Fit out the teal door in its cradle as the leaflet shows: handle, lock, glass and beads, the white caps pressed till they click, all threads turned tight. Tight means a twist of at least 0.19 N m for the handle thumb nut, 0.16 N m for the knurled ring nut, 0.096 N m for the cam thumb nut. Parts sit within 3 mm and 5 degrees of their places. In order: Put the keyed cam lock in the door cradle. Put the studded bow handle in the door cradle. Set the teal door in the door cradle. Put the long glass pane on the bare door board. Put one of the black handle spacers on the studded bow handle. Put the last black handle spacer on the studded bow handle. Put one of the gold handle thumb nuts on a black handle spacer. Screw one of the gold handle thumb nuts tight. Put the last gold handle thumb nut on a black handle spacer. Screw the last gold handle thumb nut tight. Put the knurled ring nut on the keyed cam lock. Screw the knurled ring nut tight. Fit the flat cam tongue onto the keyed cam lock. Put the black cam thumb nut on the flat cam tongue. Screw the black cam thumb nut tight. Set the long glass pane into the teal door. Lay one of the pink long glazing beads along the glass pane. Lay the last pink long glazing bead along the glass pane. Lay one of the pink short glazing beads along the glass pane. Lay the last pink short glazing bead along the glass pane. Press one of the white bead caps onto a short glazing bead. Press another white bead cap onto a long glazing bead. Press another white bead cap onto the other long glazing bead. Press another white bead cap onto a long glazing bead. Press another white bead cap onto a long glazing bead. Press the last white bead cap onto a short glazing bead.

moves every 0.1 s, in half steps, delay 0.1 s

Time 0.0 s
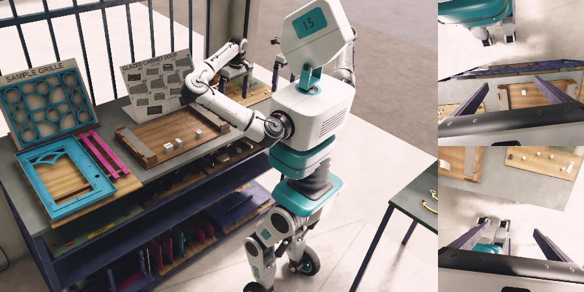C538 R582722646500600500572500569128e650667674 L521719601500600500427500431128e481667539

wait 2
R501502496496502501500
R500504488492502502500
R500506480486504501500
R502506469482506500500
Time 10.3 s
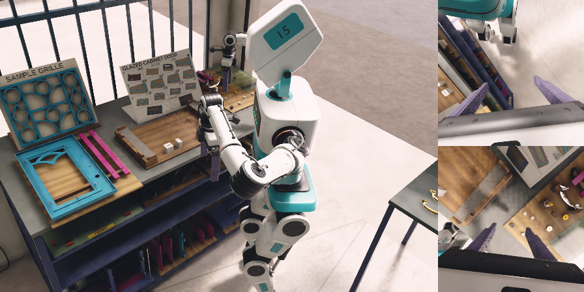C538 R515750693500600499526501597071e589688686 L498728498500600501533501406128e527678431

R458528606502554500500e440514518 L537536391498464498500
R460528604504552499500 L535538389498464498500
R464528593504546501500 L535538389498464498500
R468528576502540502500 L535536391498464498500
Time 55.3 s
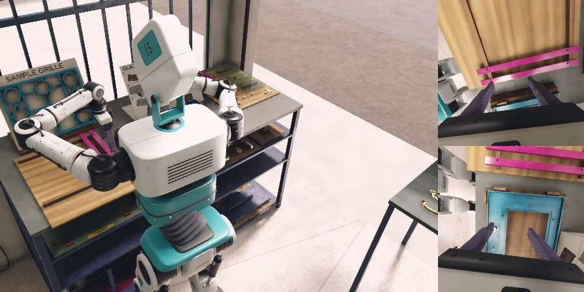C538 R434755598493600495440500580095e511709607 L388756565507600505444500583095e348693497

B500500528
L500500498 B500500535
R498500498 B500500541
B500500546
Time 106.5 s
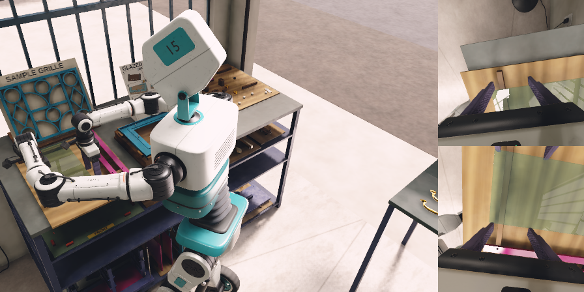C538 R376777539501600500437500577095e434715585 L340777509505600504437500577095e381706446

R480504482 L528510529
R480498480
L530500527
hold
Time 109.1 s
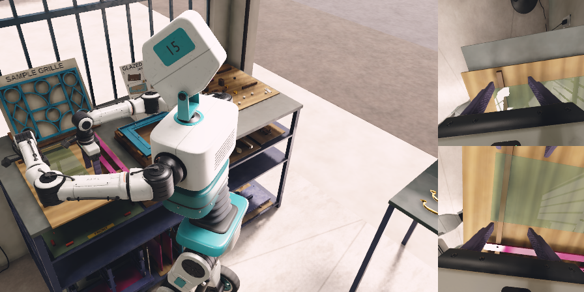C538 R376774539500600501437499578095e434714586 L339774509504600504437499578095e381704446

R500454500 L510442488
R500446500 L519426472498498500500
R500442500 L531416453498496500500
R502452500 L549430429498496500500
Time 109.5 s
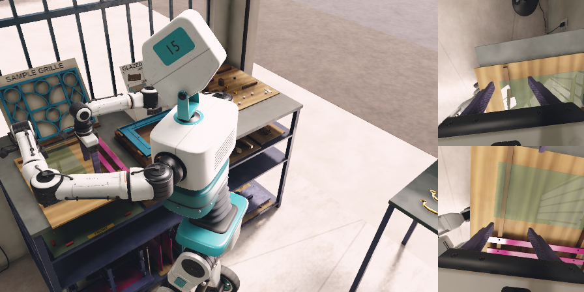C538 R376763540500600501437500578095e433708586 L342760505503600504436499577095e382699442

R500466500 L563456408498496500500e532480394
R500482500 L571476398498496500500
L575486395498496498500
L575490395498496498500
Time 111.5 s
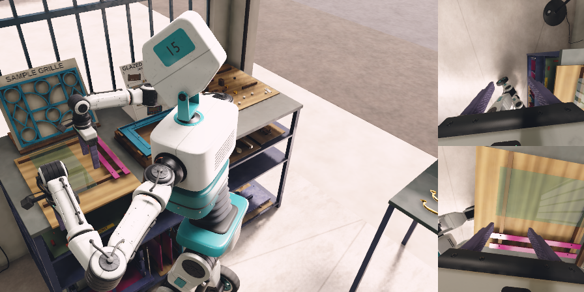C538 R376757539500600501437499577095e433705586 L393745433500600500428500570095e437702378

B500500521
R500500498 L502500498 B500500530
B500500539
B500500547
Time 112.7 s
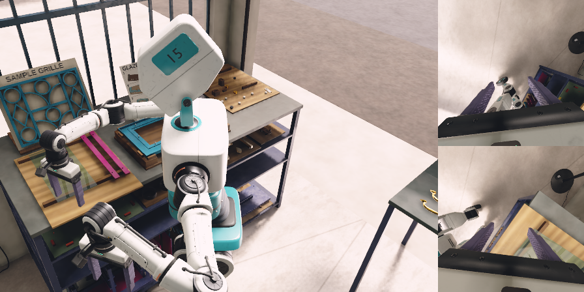C538 R373757481500600501408500540095e403705551 L436745394500600500404500529095e497703366

B500500582
B500500580
B500500578
B500500576
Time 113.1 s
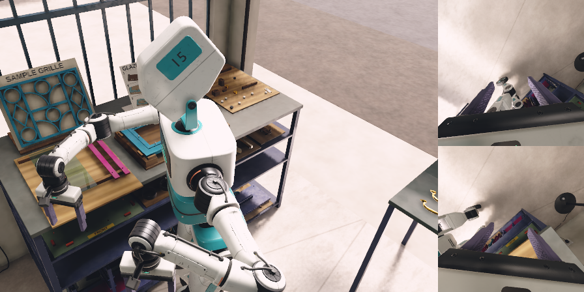C538 R382757451500600501401500516095e394705526 L465745383500600500400500504095e531703371

B500500572
B500500567
R498500502 B500500562
L498500500 B500500556
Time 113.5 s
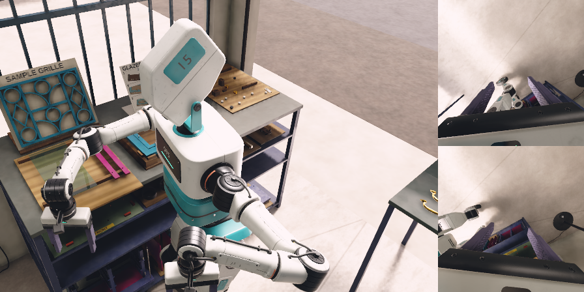C538 R396757429499600501400499495095e392705504 L491745380500600500402500483095e560703382

B500500548
B500500540
B500500533
B500500525
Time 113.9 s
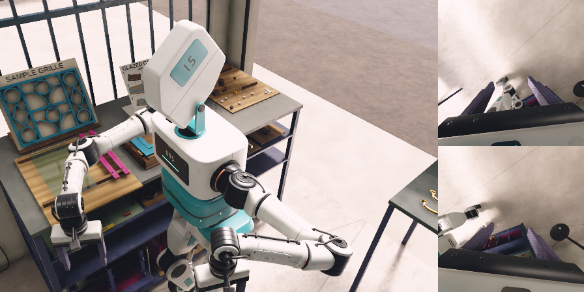C538 R407757416499600501402499481095e392705488 L509745381500600500405500469095e577702394

R498500500 L498500500 B500500515
B500500506
hold
hold
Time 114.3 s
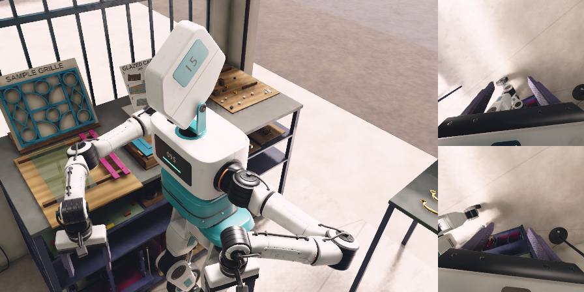C538 R410757412499600501403499477095e393705483 L513745381500600500406500465095e582702398

hold
hold
B496500500
B489500500
B479500500
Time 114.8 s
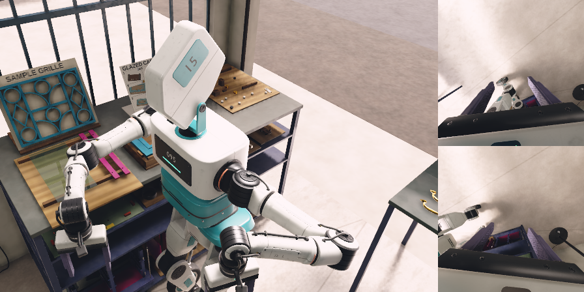C538 R410757413499600501403500477095e394705484 L513745381500600500406500465095e582702398

B470500501
B462500501
B455500501
B449500501
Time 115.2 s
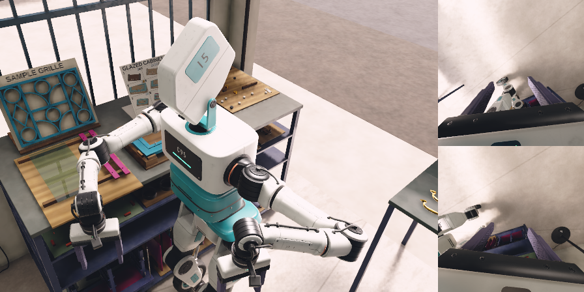C538 R420757420500600501403500477095e403705491 L523745389500600500406500465095e592702406

B443500501
B439500501
B435500501
B432500501
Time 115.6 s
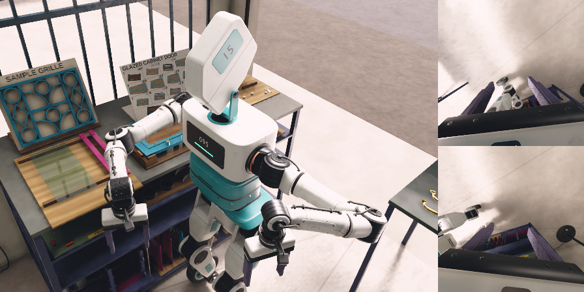C538 R439757436499600501403500476095e421705507 L542745405500600500406500465095e611702422

B431500500
B431500501
B432500501
B434500501
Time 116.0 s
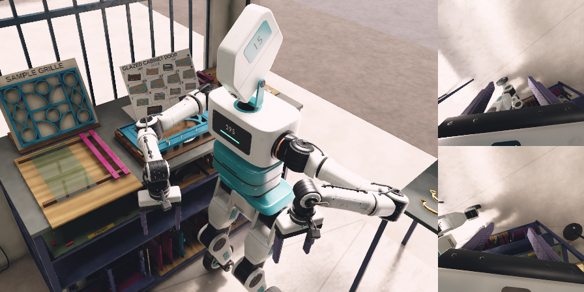C538 R462757456499600501403499476095e444705527 L565745425500600500406500465095e634702442

B437500501
B441500501
B447500501
B453500500
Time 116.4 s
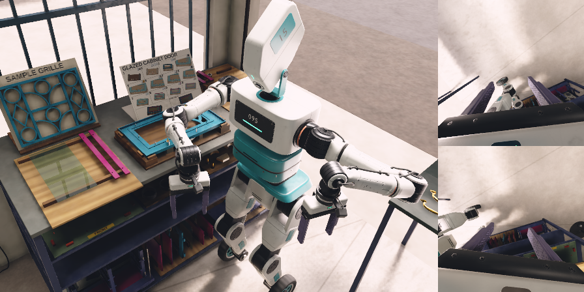C538 R483757474499600501403499476095e465705545 L586745444500600500407500464095e655702461

B460500500
B468500501
B477500501
B485500500
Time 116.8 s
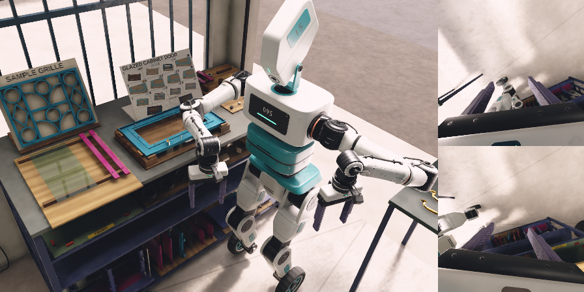C538 R497757486499600500403499476095e479705556 L600745456500600500407500464095e669702473

hold
B499500494
B500500483
B500500470
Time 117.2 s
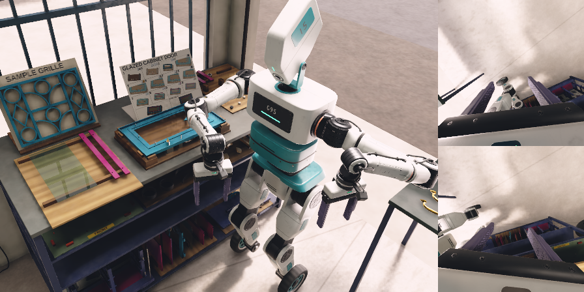C538 R499757489499600501403499476095e482705560 L602745458500600500406500465095e671702475

R498498502 B500500457
L498500500 B500500446
L496500499 B499500438
R500500502 B499500432
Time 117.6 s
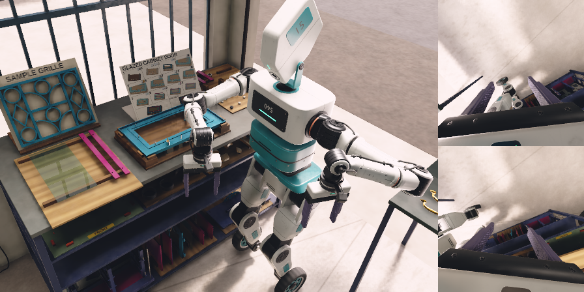C538 R488757500499600501401499488095e480705572 L587745456500600500403500477095e657702465

R500500502 B500500427
B500500425
R498502500 B500500426
L500500502 B500500430
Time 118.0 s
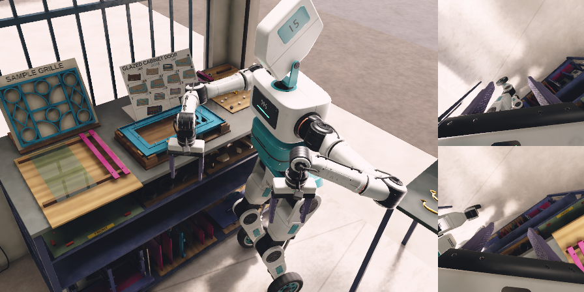C538 R473757522500600501401500510095e480705595 L560745458500600500400500498095e630702451

B500500435
B500500442
B500500452
B500500464
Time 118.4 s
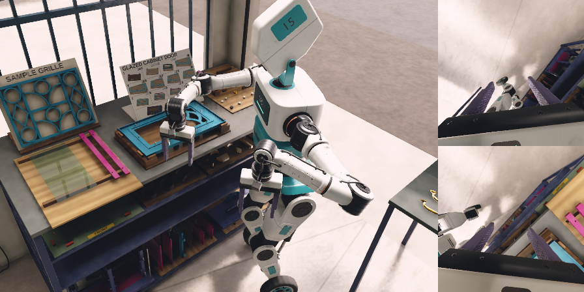C538 R464757545500600501405500530095e485705615 L536745466500600500402500518095e604702444

R502500498 L502500498 B500500476
B500500489
R502500498 L504500497
hold
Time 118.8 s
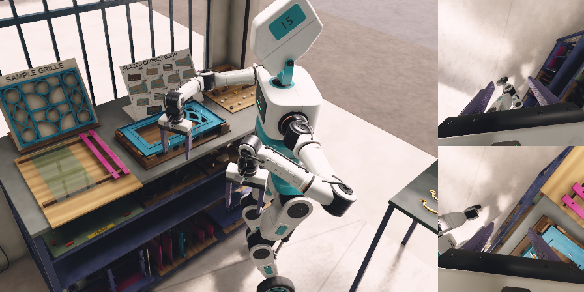C538 R461757555500600501407500537095e489705623 L527745470500600500403500526095e593702443

hold
hold
R509500523500502500460
R522500549498506500460e489492567
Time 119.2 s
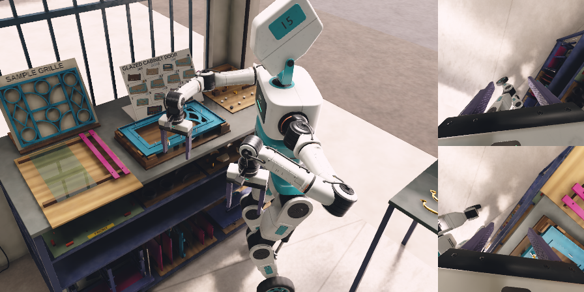C538 R462757554500600501407500537095e489705622 L528745469500600500403500526095e594702443

R531500575496510501460
R539500594498512500460e496492615
R546502605498512500460e506492621 Le500500500
R549500611498512500472e516496623
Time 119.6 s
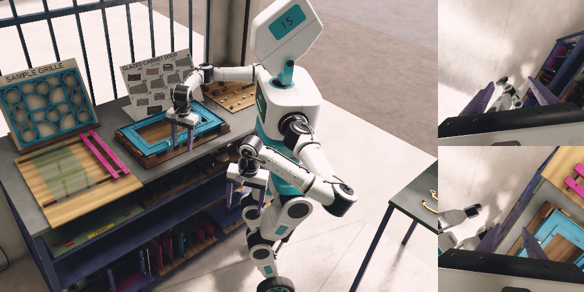C538 R468757569498600499410499543055e487704641 L528745469500600500403500526095e594703443

R551500614498514500500 Le502496502
R551502614498514498500e540512618
R549500613498514498500e552514616
R549502615498514498500e564510614 Le500502500
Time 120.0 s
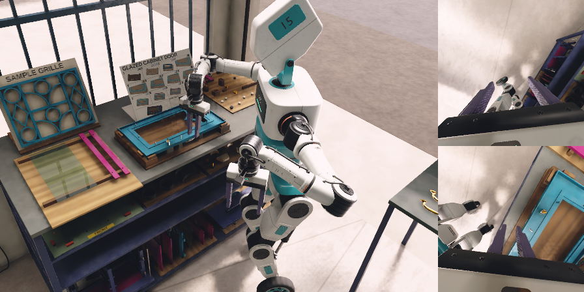C538 R478757593496600496415498552027e493704669 L528745469500600500403500526095e594702443

R549500615498514500500e578500613
R549502615498512500500
R547500615498512500500
R547502615500514500500
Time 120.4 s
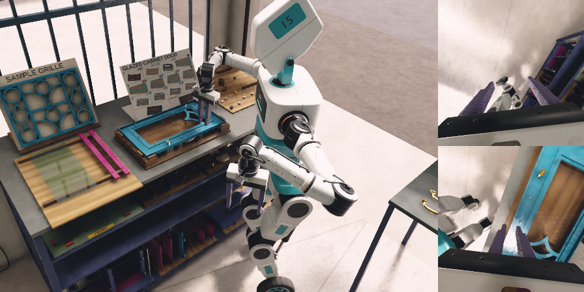C538 R489757618494600494420499560027e510705694 L528745469500600500403500526095e594702443

R544500616500514500500
R540500616498514500500
R536500617498514500500
R532500618498514500500e661474529
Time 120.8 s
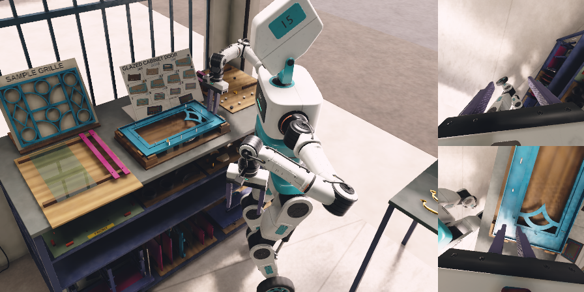C538 R498758643493599493427499568027e540702712 L528745469500600500403500526095e594702443

R528498619498512502500e651476509
R524498622498512502500
R522500622498514502500
R522502622500514502500
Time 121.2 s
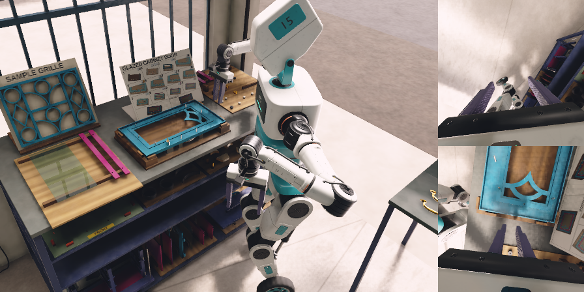C538 R504757670490599491434500575027e574696716 L528745469500600500403500526095e594703443

R520500620500514502500e577490478
R520500620498514502500e559498480
R518500623498514502500e540498484
R510500622501514504500e523502491
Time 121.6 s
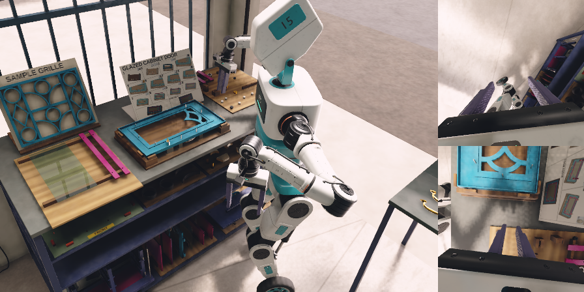C538 R509758696487599491442500582027e592694711 L528745469500600500403500526095e594703443

R491500620501516504500
R468500616500516502500
R441502604500514502500
R418502592501514504500
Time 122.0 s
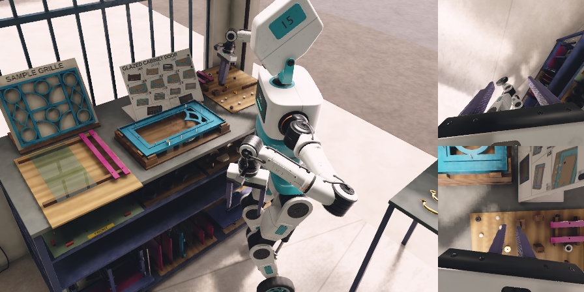C538 R508757722484598491452501588027e591694711 L528745469500600500403500526095e594702443

R404502578501516504500
R394506570501516504500
R395522564501514504500
R402540558501514504500
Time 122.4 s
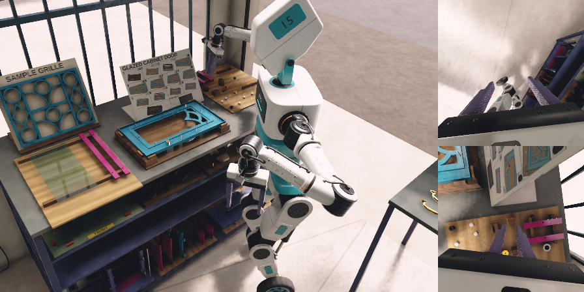C538 R489758741481598491462501592027e570697716 L528745469500600500403500526095e594702443

R418556547503514504500
R438564535503510504500
R461558520503506504500
R479544508502504502500
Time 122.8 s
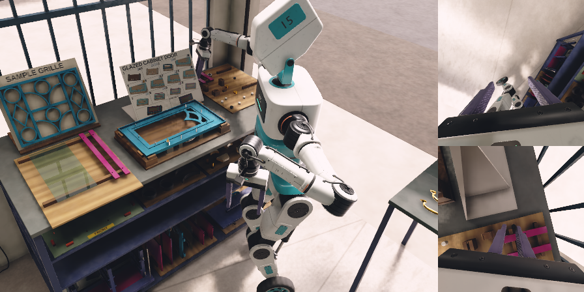C538 R472769752478597492470501595027e549702715 L528745469500600500403500526095e594702443

R490524502
R494508499
hold
hold
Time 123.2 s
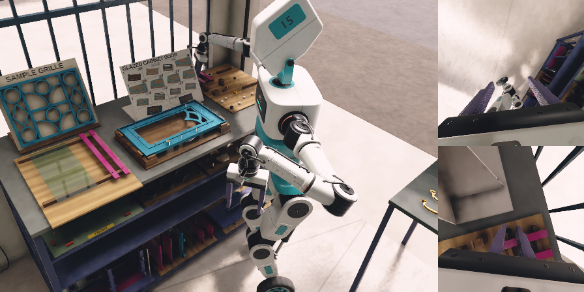C538 R469775753477597493472500596027e545704714 L528745469500600500403500526095e594702443

hold
hold
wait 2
R502502500502502498500
R504504499501504496500
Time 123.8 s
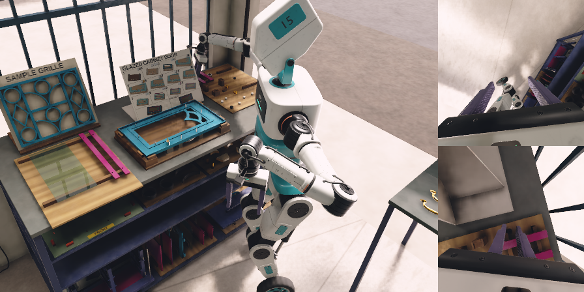C538 R469775753477597493472500596027e545704714 L528745469500600500403500526095e594702443

R504506499
R502506500500500498500
R500506500
R500508500
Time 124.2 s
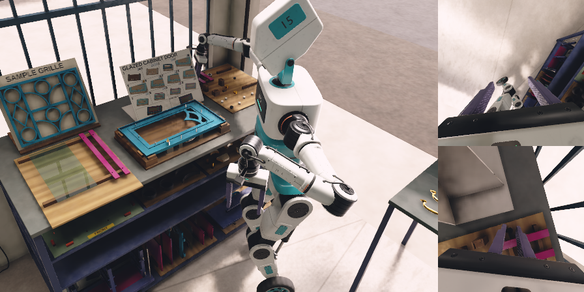C538 R470776753479598494473500596027e545704714 L528745469500600500403500526095e594702443

R500510500
R500510500
R500510500
R500510500
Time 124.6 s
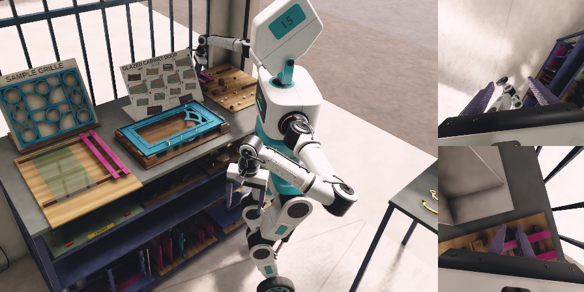C538 R470778753479598494473500596027e545704714 L528745469500600500403500526095e594702443

R500510500
R500508500
R500508500
R500508500
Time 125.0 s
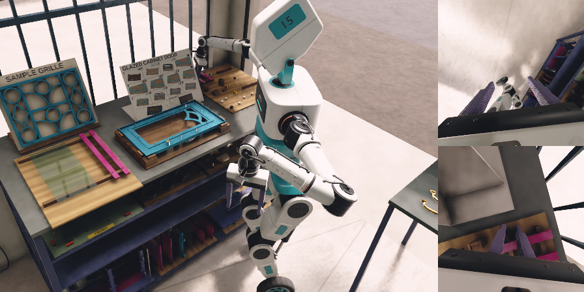C538 R470780753479598494473500596027e544705714 L528745469500600500403500526095e594702443

R500506500
hold
hold
hold
R500500500500500500473
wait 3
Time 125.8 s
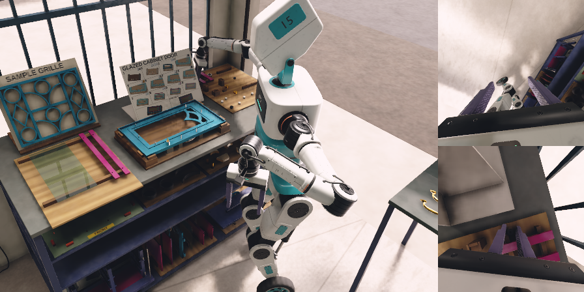C538 R469781753479598494473500596027e544705713 L528745469500600500403500526095e594702443

hold
hold
hold
hold
R500474500
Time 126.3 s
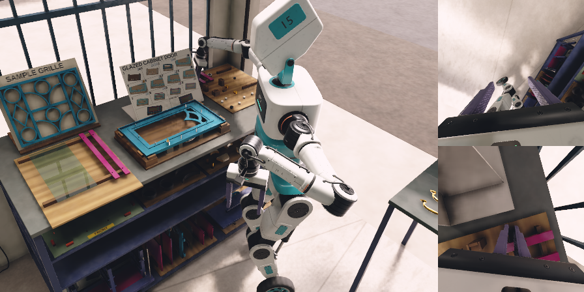C538 R469781753479598494473500596015e544705713 L528745469500600500403500526095e594702443

R504446499500502500500
R515424493500506500500
R525414483500510500500
R538402474500514500500
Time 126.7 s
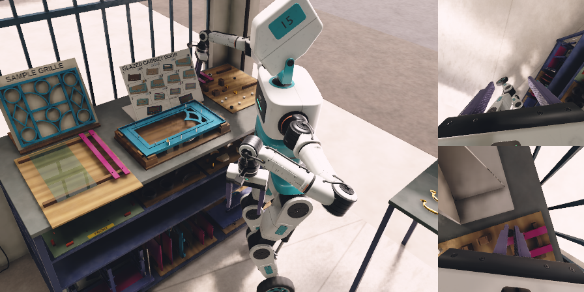C538 R472769751479598495476500597015e548703715 L528745469500600500403500526095e594702443

R551400467498516498500e567486507
R571420455498518498500e585492505
R589448444498520498500
R599476433498520498500
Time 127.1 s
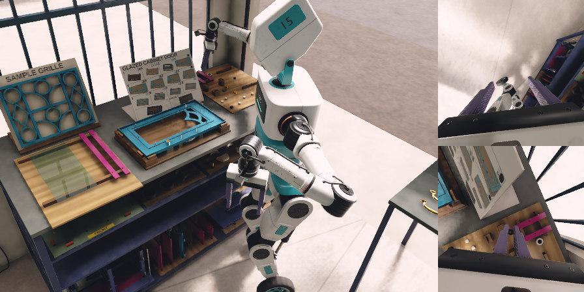C538 R484750743478598499489499599015e564699716 L528745469500600500403500526095e594703443

R602494427496518499500
R591500413496518499500
R571502398496520499500
R542502385498520498500e553502479
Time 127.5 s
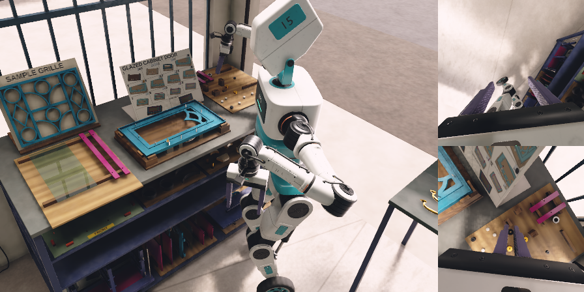C538 R505748726478598502504499600015e590696712 L528745469500600500403500526095e593703443

R518502378496518499500e523506491
R497502374496518499500
R485502373496518499500
R480502371498518498500
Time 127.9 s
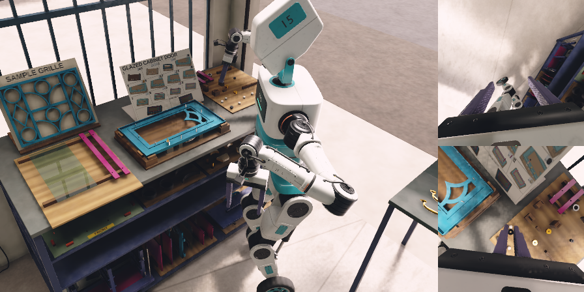C538 R508748700479598505519499598015e596696709 L528745469500600500403500526095e594702443

R478502372498518498500e412504530
R477502374496516499500e383510527
R475502374496516499500e356518523
R467502376498518498500
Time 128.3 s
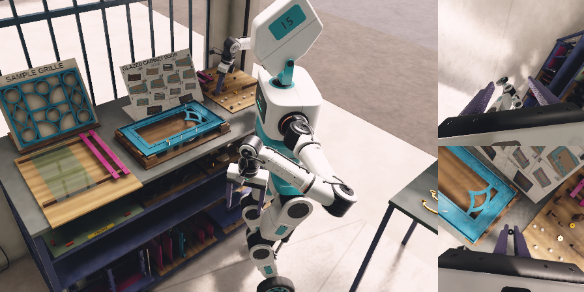C538 R504748674480598508532499595015e578696715 L528745469500600500403500526095e594703443

R459502378498518500500
R450500384498518500500
R441500389498520500500e321524430
R432500393498520500500e349496418
